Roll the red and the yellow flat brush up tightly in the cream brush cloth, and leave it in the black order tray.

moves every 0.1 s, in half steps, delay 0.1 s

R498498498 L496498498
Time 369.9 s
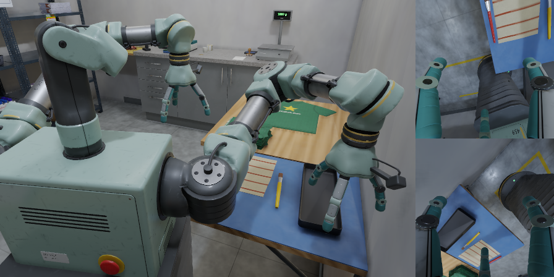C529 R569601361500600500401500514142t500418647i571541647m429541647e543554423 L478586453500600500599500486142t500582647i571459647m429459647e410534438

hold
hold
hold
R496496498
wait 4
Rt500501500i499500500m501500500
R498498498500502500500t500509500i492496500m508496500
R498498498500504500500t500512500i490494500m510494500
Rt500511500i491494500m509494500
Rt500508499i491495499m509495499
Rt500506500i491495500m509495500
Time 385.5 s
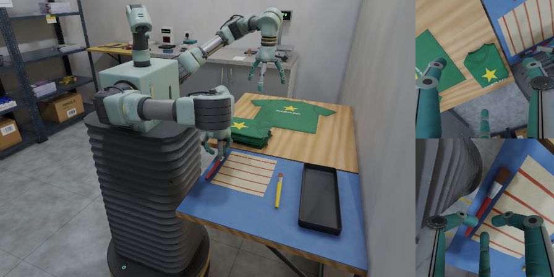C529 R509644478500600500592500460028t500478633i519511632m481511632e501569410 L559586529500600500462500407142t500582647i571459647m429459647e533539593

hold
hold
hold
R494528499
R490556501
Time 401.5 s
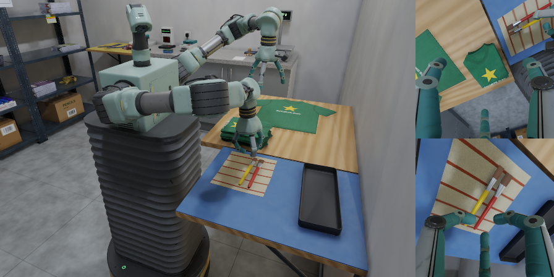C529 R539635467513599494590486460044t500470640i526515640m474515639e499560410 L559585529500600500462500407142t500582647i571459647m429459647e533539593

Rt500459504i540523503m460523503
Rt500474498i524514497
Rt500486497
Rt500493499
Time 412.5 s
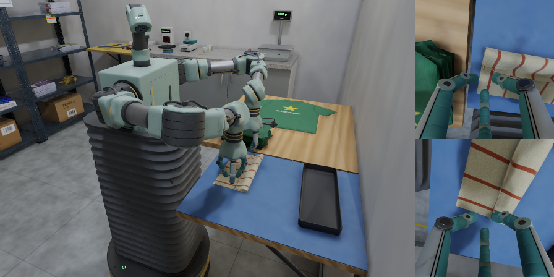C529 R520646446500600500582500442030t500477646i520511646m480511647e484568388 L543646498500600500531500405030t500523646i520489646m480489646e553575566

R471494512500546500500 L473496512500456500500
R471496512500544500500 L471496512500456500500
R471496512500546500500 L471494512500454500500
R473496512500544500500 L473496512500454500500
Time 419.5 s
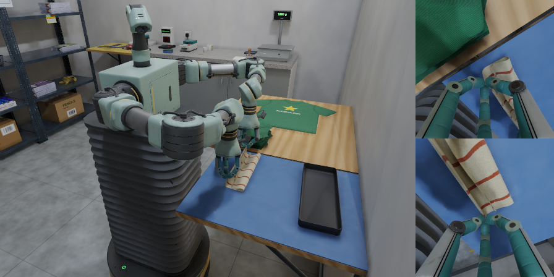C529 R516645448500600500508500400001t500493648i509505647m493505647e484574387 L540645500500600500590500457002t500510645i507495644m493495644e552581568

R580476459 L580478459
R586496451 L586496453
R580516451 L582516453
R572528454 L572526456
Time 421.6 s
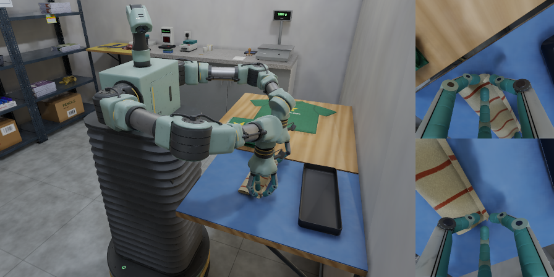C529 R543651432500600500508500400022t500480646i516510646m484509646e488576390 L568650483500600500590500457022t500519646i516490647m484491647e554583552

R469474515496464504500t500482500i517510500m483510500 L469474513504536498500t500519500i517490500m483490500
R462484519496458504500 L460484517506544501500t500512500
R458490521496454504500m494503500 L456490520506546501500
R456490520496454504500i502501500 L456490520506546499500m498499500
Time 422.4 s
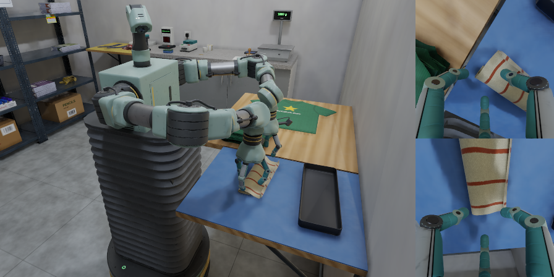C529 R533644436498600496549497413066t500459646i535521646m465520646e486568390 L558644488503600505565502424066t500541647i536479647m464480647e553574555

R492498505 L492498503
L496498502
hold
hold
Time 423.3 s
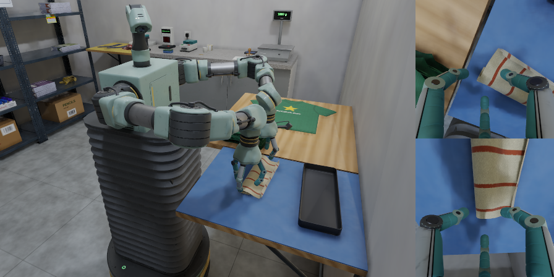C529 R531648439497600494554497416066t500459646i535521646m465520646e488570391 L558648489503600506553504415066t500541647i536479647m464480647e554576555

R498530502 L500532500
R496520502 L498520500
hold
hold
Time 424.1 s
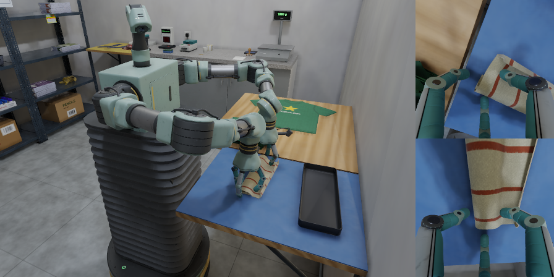C529 R531655439497600494552497415061t500462646i534520646m467519646e489575392 L558654489503600506552504415062t500538647i533481647m466480647e554580554

Rt500504500i496498500m504498500 Lt500495500i495503500m504503500
Rt500504500m504498500 Lt500495500i495503500m504503500
Rt500504500i496498500m504498500 Lt500495500i495503500m504503500
Rt500504500m504498500 Lt500495500i495503500m504502500
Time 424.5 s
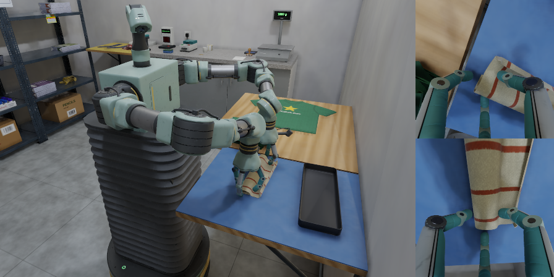C529 R531655439497600494552497415053t500466646i532518646m471517646e489575392 L558654489503600506552503415051t500534647i528484647m469482646e554580554

Rt500504500i496499500m504498500 Lt500495500i495503500m504502500
Rt500504500i495499500m504498500 Lt500495500i495503500m504502500
Rt500504500m504498500 Lt500494500i495503500m504502500
Rt500504500m503498500 Lt500494500i495503500m504502500
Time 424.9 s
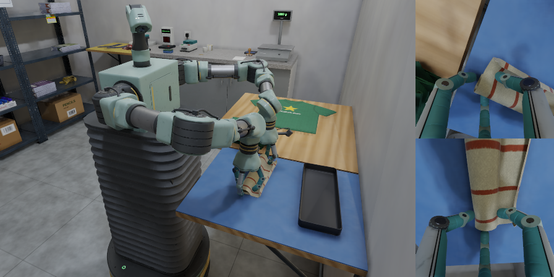C529 R531655439497600494552497415045t500471646i531516646m475515646e489575392 L558654489504600506552503414041t500530647i522487647m474485646e554580554

Rt500504500i495499500m503498500 Lt500494500i495503500m504502500
Rt500504500m503498500 Lt500494499i495503499m504503500
Rt500504500i495499500m504498500 Lt500494499i495503499m504503500
Rt500504500i495500500m504498500 Lt500494499i495503500m504503500
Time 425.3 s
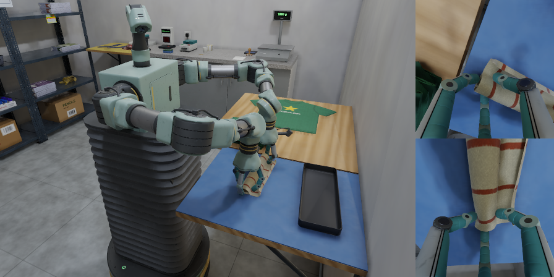C529 R531654439497600494552497415037t500476646i529514646m479512646e489575392 L558654489504600505552503414030t500525647i516491647m478487647e554580554

Rt500504500i494500500m504498500 Lt500494500m504502500
Rt500504500i494500500m504498500 Lt500499500i496502500m505502500
Rt500504500i494500500m504498500 Lt500501500i495503500m505502500
Rt500504500i494499500m504498500 Li495503500m505503500
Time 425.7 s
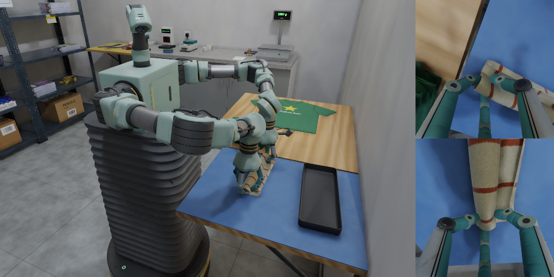C529 R531654439497600494552497415029t500481646i526512647m483510646e489575392 L558654489504600506552503414020t500520647i512493647m482490647e554580554

Rt500504500i494499500m504497500 Li495503500m505503500
Rt500504500i494499499m504497500 Li495503500m505503500
Rt500504500i493499499m504497500 Li495503500m505503500
Rt500504500m504498500 Li495503500m505503500
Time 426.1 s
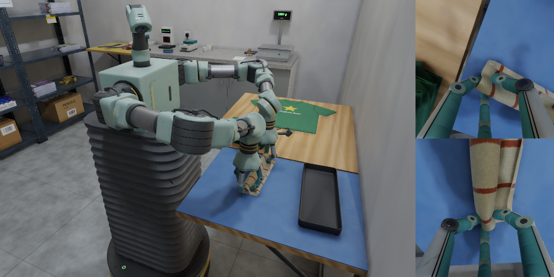C529 R531654440497600494552497415021t500486646i524511647m488507646e489575392 L558654489504600506552503414013t500522647i506496647m487492647e554580554

Rt500505500i495499500m504498500 Li495503499m506503499
Rt500505500i495499500m504498500 Lm506503499
Rt500505500m504497500 Li497501499m505502499
Rt500505500i495498500m504497500 Lt500492497i489505493m511505494
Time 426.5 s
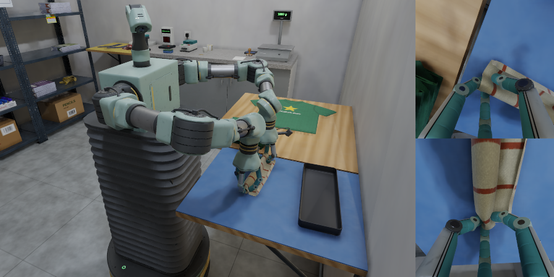C529 R531655439497600494552497415011t500490647i519510647m492505647e489575392 L558654489503600506552503415010t500523647i504499648m489495648e554580554

Rt500506499i495498500m505496499 Lt500486494i481509487m518509488
Rt500502499i495497500m506496499 Lt500482492i476512482m524512484
Ri494496499m503497498
Ri494496499
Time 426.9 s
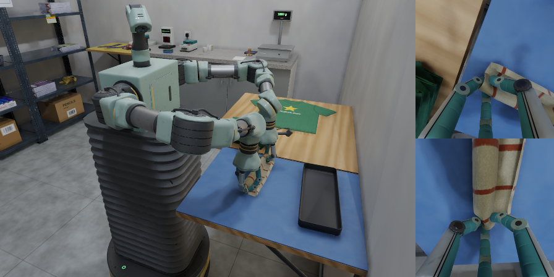C529 R531654439497600494552497415008t500492648i516510648m493505648e489575392 L558654489503600506552503415006t500517645i504501647m489497647e554580554

Rt500507497i494497497m508495496
Rt500513494i487493493m515490491
Rt500519489i481489487m522487484
Rt500520488i480488486m523485482
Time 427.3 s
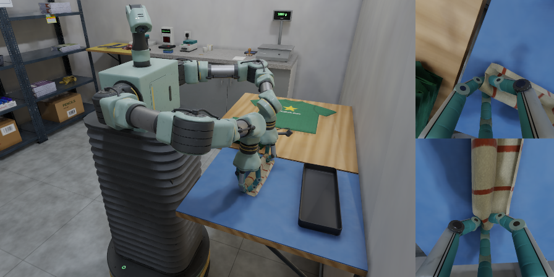C529 R531654439497600494552497415005t500491648i513508647m495504648e489575392 L558654489503600506552503415005t500517645i504501647m489498647e554580554

Rt500519489
Ri481489488
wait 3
R498496500m521486483 L498498502
R498482500 L498484502
R500462498e498484500 L500464500
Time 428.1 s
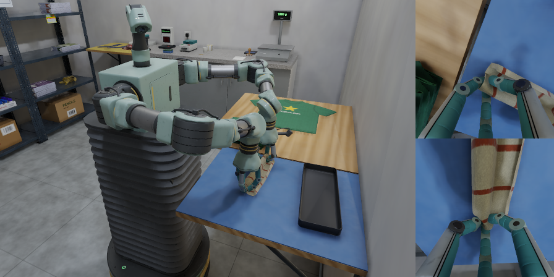C529 R531655439497600494552497415002t500492647i513506646m496504647e489575392 L558654489504600506552503415005t500517645i504501647m489498647e554580554

R502438496e496470500 L502438498
R509422493 L508420495
R524420480498496498500 L520420482500498498500
R546430460498494496500 L535430465498494496500
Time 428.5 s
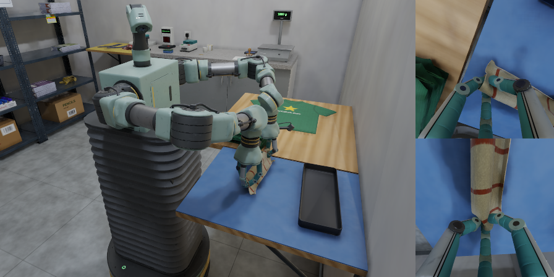C529 R532646439497600494552497415002t500492647i513506646m497504647e488570391 L559646489503600506552504415005t500516645i504501647m489498647e553575554

R570456436497490494500 L549456444497490494500
R587480417497486494500 L562480431497486492500
R594496410495484492500 L567496421497484492500
R594500410495484492500 L567500423497484492500
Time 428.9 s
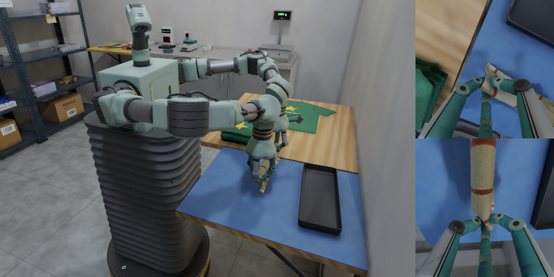C529 R543638429500600493556494418002t500492647i513506646m497504647e487564392 L567638481506600505556501417005t500516645i504501647m489498647e553569547

R574502428497488492500 L553500438497488492500
R550500450497490494500 L536498459497492494500
R526498474 L518498479
R511496489 L507498493498498498500
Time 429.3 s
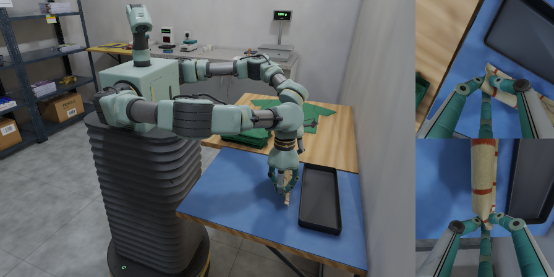C529 R557638416504600491562491422002t500492647i513506646m497504647e490566394 L577638469509599504563497422005t500516645i504501647m489498647e551571534

hold
L500498502
hold
hold
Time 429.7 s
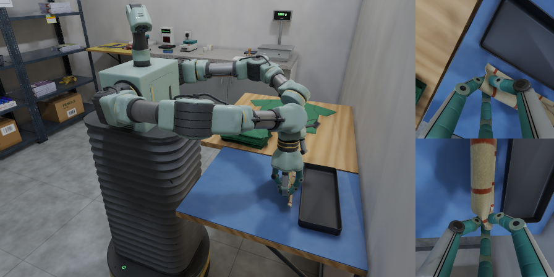C529 R559638414505599491563489423002t500492647i513506646m497504647e490566395 L578638467510599504563496423005t500516645i504501647m489498647e551571532

hold
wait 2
R521510494499500494500 L518512496497498494500
R541524485495500488500 L541526487495498486500
R560532479494500481500 L560532481494498481500
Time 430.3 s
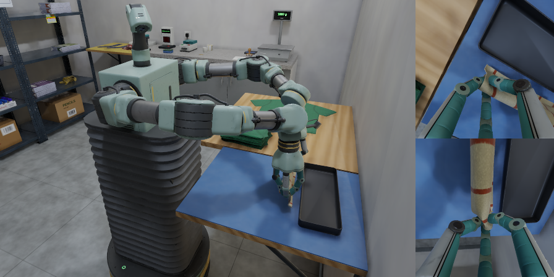C529 R560639413507599490563488423002t500492647i513506646m497504647e490566395 L580639467512599503564495423005t500516645i504501647m489498647e551571532

R566528477492500479500 L566526477494500479500
R566520475492500479500 L566522477494500479500
R564518477494498481500 L564518479494500481500
R558522479493498483500 L558524481493500483500
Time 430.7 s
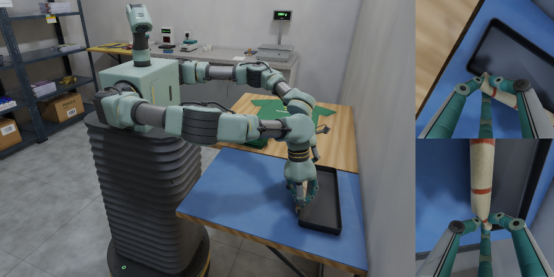C529 R572644409518597486561478424002t500492647i513506646m497504647e494572398 L592644462523597499563485424005t500516645i504501647m489498647e550576528

R552530482495500486500 L552530482493500485500
R550530482495500486500 L550530484495500486500
R548526484495500486500 L547526486495500488500
R541520485495500488500 L543518486495500488500
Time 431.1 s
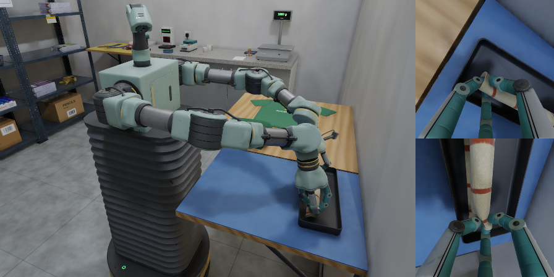C529 R581649406525595484559471425002t500492647i513506646m497504647e498578403 L601649459530595497562478424005t500516645i504501647m489498647e548582523

R535516487497500490500m520486484 L535516489t500488494m523509485
R521510492t500510493i487494492m512491490 L521508494497500494500t500493496i486504490m516505490
Rt500495498i499501498m495501497 L508504499498500496500t500502500i504494498m501497497
Rt500484499i508506500m483508499 L500498502t500508502i516487500m491491500
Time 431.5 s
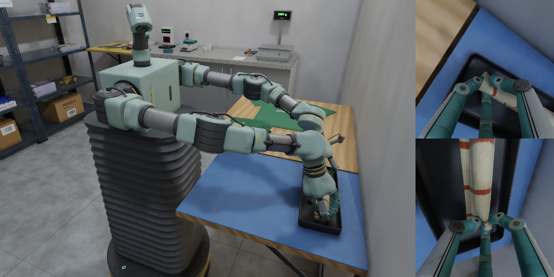C529 R589652403531593482558466426002t500492647i513506646m496504647e501583408 L608653457535593494560473425005t500517645i504501647m489497647e546586517

R496498502498500500500t500483500i510507501m481509500 Lt500509502i519486500m489490500
Rt500483501i510507502 Li517488501m488491501
R496498504t500487501i504503501m493504501 Li508495500
Rt500489502 Li502499501m493495502
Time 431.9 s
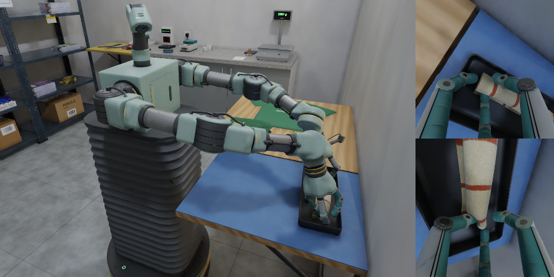C529 R589652403531593481558466426032t500477645i522512646m479512646e501583408 L609652457536593494560472425031t500525647i521488646m481489645e546586517

Rt500491502 Lm494496502
Rt500492503
Rt500493503 Lm494496502
Lm494496503
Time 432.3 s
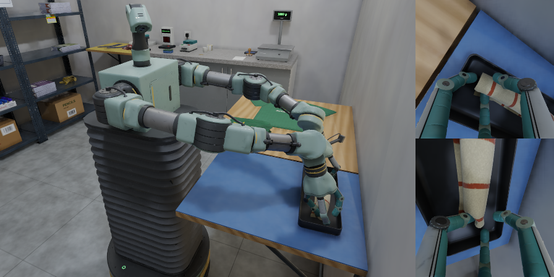C529 R589652403531593481558465426035t500474645i522513646m478513646e501583408 L609652457536593494560472425033t500525647i522488647m479488645e546586517

Rt500494503
Rt500494503
Rt500494503 L494500501m494496503
R489498507t500494503 L490494503
R483490509t500491503i502501500m499501500 L483486507t500502500i502499500m492495503
R477476510 L477476508m492495502
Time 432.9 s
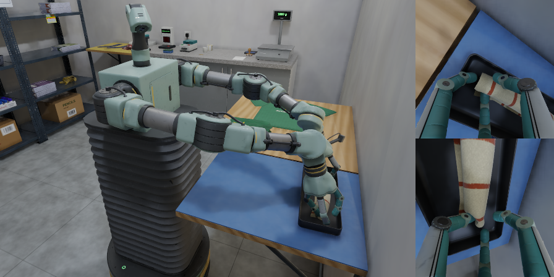C529 R589652403531593481558466426035t500475646i522513646m478513646e501583408 L608652457536593494560472425034t500525647i522488647m479488646e546586517

R475464510t500489502i504502500m496502500 L475462510t500504500i503498500m492495501
R473448512502500504500t500489500i506503500m494503500 L473446510502500504500t500506500i506497500m494497499
R469434511503500508500t500499498 L471434512503500508500m499500499
R458424517507500515500t500503498 L458426517507500517500m502501499
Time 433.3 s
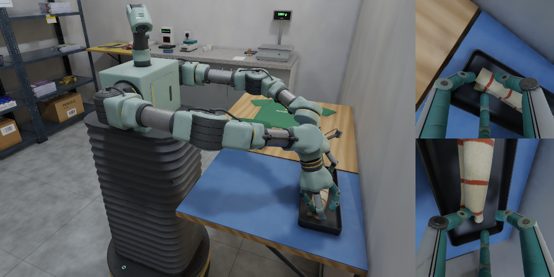C529 R585647404531593481558466426048t500463649i525515646m475515646e498578404 L605647458536593494560472425046t500530647i525486647m470482648e548581522

R442420521508500521500t500505499 L442422523508500523500
R425422528508500525500 L425422528508500525500m502501499
R415428531508500527500t500502500 L415430533510500525500
R423442530508500523500 L423444530508500523500
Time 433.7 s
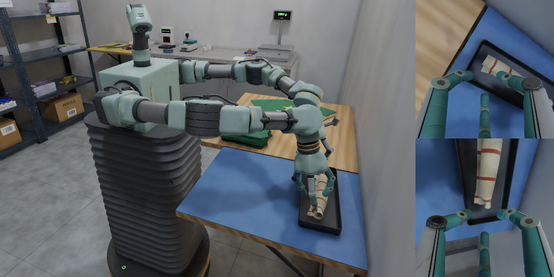C529 R577634408521597485561475425050t500466647i529516646m472516646e495567401 L596634461525597498562482424050t500533647i529484647m471483647e549571525

R440458523506500519500 L442458523506500519500
R465478513 L467476513
R484490505
L494496503
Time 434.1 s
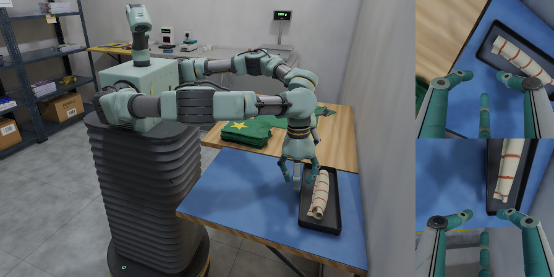C529 R565626412510599489563485424050t500467647i529516646m472516646e492560399 L585626465515599502564492423049t500533647i529484647m472483647e549564529

hold
hold
hold
hold
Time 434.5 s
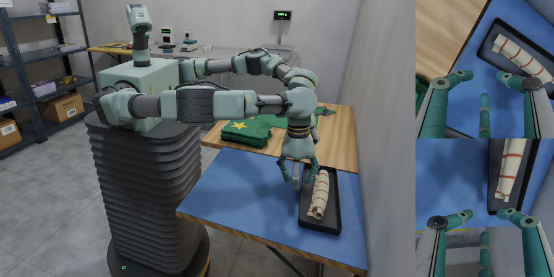C529 R565626412509599489563486424050t500467647i529516646m472516646e492560399 L585626465514599502564493423049t500533647i529484647m472483647e549564529

hold
hold
hold
L498498502
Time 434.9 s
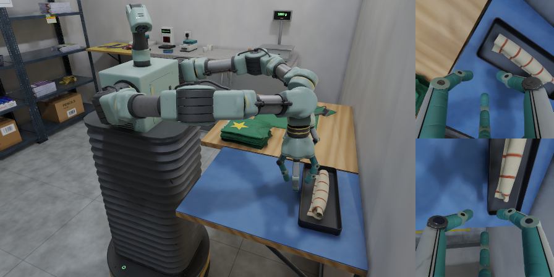C529 R565626412509599489563486424050t500467647i529516646m472516646e492560399 L585626465514599502564493423049t500533647i529484647m472483647e549564529

hold
hold
hold
hold
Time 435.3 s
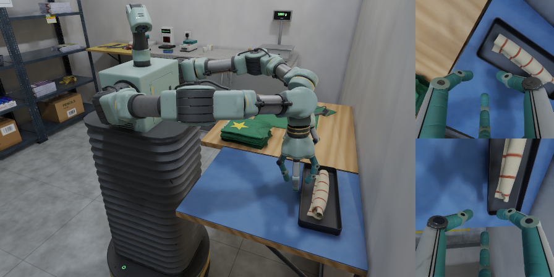C529 R565626412509599489563486424050t500467647i529516646m472516646e492560399 L585626465514599502564493423049t500533647i529484647m472483647e549564529

done
